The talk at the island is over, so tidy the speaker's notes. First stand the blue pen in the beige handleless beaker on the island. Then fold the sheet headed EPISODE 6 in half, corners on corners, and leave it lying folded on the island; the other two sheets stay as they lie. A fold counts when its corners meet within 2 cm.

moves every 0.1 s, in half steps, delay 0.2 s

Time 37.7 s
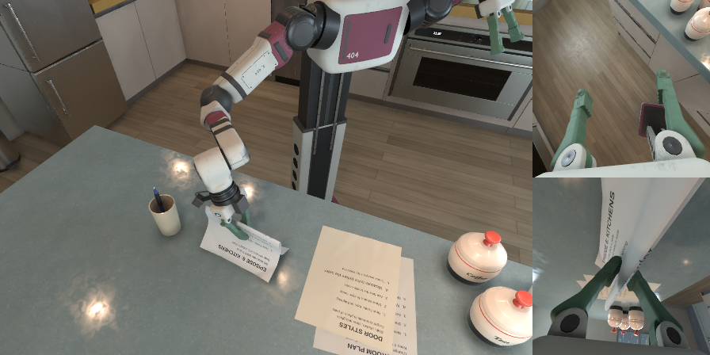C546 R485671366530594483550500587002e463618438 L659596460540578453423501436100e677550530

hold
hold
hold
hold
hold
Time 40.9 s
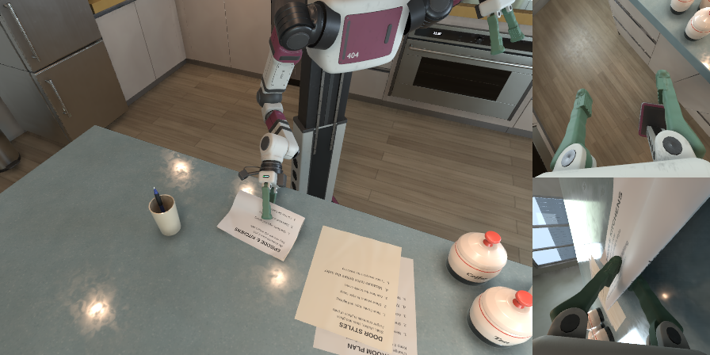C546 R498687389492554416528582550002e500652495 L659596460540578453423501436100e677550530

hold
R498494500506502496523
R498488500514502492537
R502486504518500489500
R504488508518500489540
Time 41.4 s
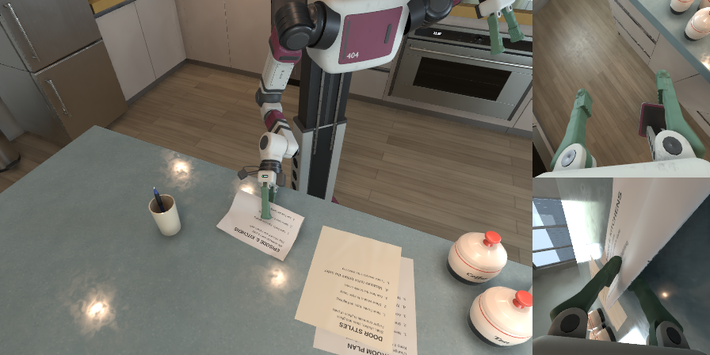C546 R498686389493558419531578554002e498652494 L659596460540578453423501436100e677550530

R508490514518500489540
R510490516518498489540
R511492518518498491540
R511494518518500491540
R510496514518500489540
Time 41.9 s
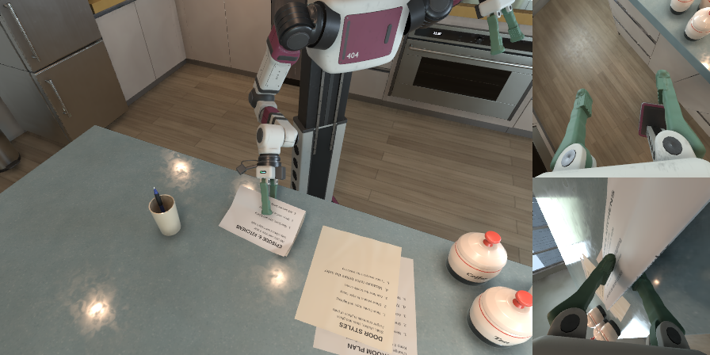C546 R500683393500571430537565566029e493651491 L659596460540578453423501436100e677550530

R508498512520500489540
R506500508520500489540
R504502504518500489540
R500504498518500489535
R498506494516500492500
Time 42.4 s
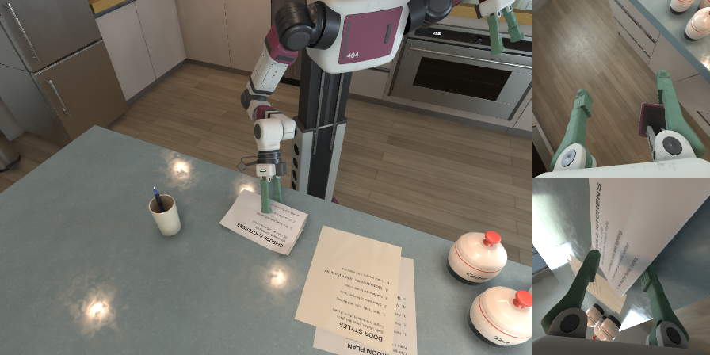C546 R502682396507582443543549576073e485649486 L659596460540578453423501436100e677550530

R496504494510500496500
R498500498504500498500
hold
hold
hold
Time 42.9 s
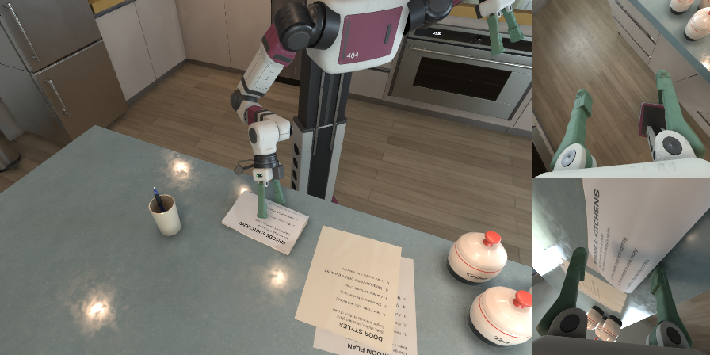C546 R502683395511586450545540580099e479646481 L659596460540578453423501436100e677550530

hold
R500490498500492506500
R500480500500484514500
R500470500503478520500
R500468500503476524500
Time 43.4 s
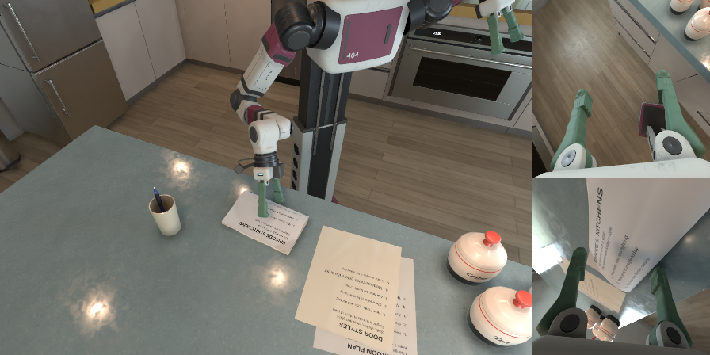C546 R502681395510586451538543582099e479646479 L659596460540578453423501436100e677550530

R500474502503474524500
R500484504505472524500
R500492504505472526500
R500500506503472526500
R500504508503472524500
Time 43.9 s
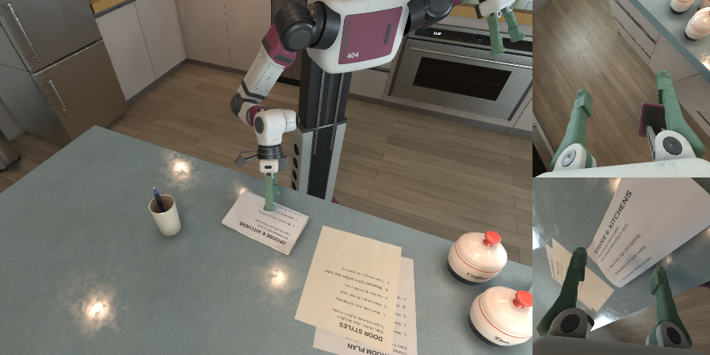C546 R502675396501589455506545589099e481648474 L659596460540578453423501436100e677550530

R500506508503472524500
R500506508503472526500
R500504506503472526500
R500504506503472526500
R500504506503472526500
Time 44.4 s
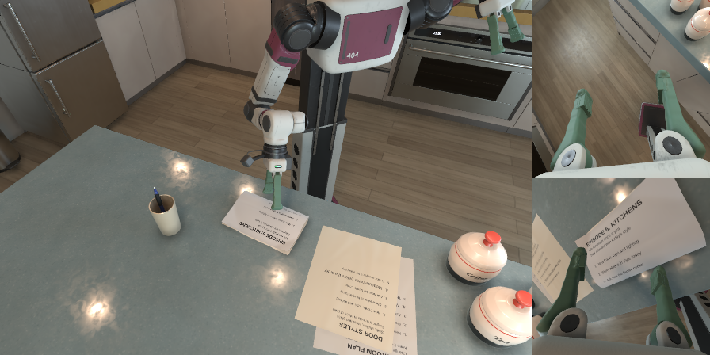C546 R502676398492589456471540587099e492654475 L659596461540578453423501436100e677550530

R500504506505472526500
R500504506503472526500
R500504506503472524500
R500504506503472524500
R500506506503472526500
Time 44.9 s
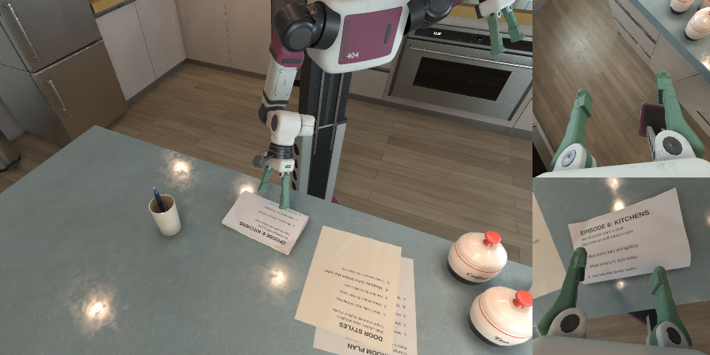C546 R502677399483588455441527576099e504657478 L659596460540578453423501436100e677550530

R500510506503472526500
R500516504503472526500
R500520502503472524500
R500524500503476522500
R498526500503480518500
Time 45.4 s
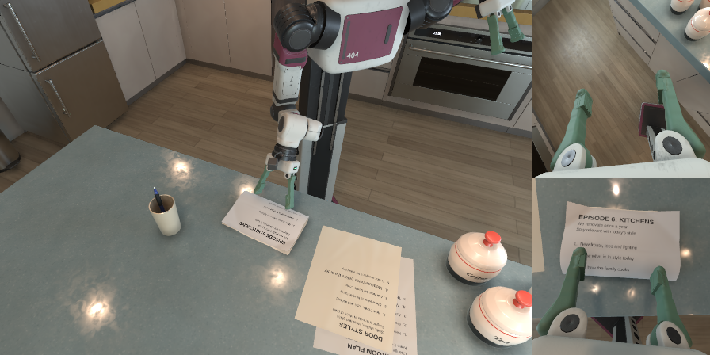C546 R502681401475584452418508557099e513657483 L659596460540578453423501436100e677550530

R498528500500488510500
R500528500500496504500
R500526500
R500522500
R500512500
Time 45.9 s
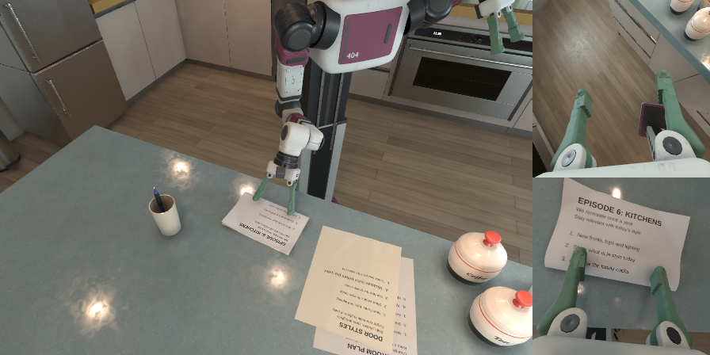C546 R502688400472582450413500549099e516657486 L659596460540578453423501436100e677550530

hold
hold
hold
R500482500
R500458500500500500500
R500430498496500502500
